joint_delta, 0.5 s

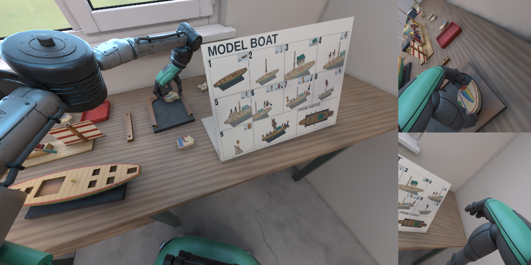R joints 85 100 -11 130 93 -85 33, 419 -341 348, 33 -11 -94, 94 1 33, 96, tips 15 -12 123, 21 106 124, 4 106 125, -13 107 122, -28 104 102. L joints 117 15 -111 46 85 -109 138, 670 238 41, 2 -2 -100, 37 -93 3, 57, tips 15 -12 124, 24 -83 125, 6 -84 125, -10 -43 56, -22 -42 51. Torso joints 107. Base. Camera 225 17 366, 61 16 -77, 18 -98 -6

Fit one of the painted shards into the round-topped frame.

R499499501500500499500500t500500500 L495515509514504513504485t501488499i499508499m500505500r500500500l500500500 B500500500
